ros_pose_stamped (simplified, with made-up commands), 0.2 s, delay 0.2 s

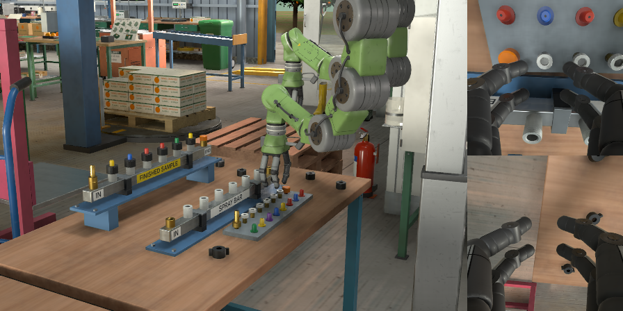R 433 -495 204, 0 0 -100, 0 100 0, 28, tips 18 -22 147, 18 21 147, -18 21 147, -18 -21 147. L 377 -112 64, 0 0 -100, 13 99 0, 38, tips 18 27 147, 18 -27 146, -18 -27 146, -18 27 146. Base. Camera -148 1670 633, 34 -91 -26, -94 -35 0
right_pose: {position: {x: 0.4325, y: -0.4953, z: 0.2044}, orientation: {x: 0.000, y: 1.000, z: -0.001, w: 0.000}}
right_gripper: {position: 0.0275}
right_thumb: {thumb_x: 0.0184, thumb_y: -0.0220, thumb_z: 0.1468}
right_index: {index_x: 0.0184, index_y: 0.0215, index_z: 0.1466}
right_middle: {middle_x: -0.0184, middle_y: 0.0215, middle_z: 0.1466}
right_ring: {ring_x: -0.0184, ring_y: -0.0215, ring_z: 0.1466}
left_pose: {position: {x: 0.3775, y: -0.1119, z: 0.0641}, orientation: {x: 0.067, y: 0.998, z: -0.001, w: 0.001}}
left_gripper: {position: 0.0376}
left_thumb: {thumb_x: 0.0184, thumb_y: 0.0267, thumb_z: 0.1465}
left_index: {index_x: 0.0184, index_y: -0.0269, index_z: 0.1463}
left_middle: {middle_x: -0.0184, middle_y: -0.0269, middle_z: 0.1463}
left_ring: {ring_x: -0.0184, ring_y: 0.0269, ring_z: 0.1463}
base: {forward: 0.0000, left: 0.0000, turn_left: 0.000}

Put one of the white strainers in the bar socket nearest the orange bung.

right_pose: {position: {x: 0.4327, y: -0.4956, z: 0.2043}, orientation: {x: 0.000, y: 1.000, z: 0.000, w: 0.000}}
right_gripper: {position: 0.0279}
right_thumb: {thumb_x: 0.0184, thumb_y: -0.0220, thumb_z: 0.1472}
right_index: {index_x: 0.0184, index_y: 0.0215, index_z: 0.1467}
right_middle: {middle_x: -0.0184, middle_y: 0.0215, middle_z: 0.1467}
right_ring: {ring_x: -0.0184, ring_y: -0.0215, ring_z: 0.1467}
left_pose: {position: {x: 0.3776, y: -0.1122, z: 0.0619}, orientation: {x: 0.063, y: 0.998, z: 0.000, w: 0.000}}
left_gripper: {position: 0.0345}
left_thumb: {thumb_x: 0.0184, thumb_y: 0.0237, thumb_z: 0.1465}
left_index: {index_x: 0.0184, index_y: -0.0249, index_z: 0.1463}
left_middle: {middle_x: -0.0184, middle_y: -0.0249, middle_z: 0.1463}
left_ring: {ring_x: -0.0184, ring_y: 0.0249, ring_z: 0.1463}
base: {forward: 0.0001, left: 0.0000, turn_left: 0.000}
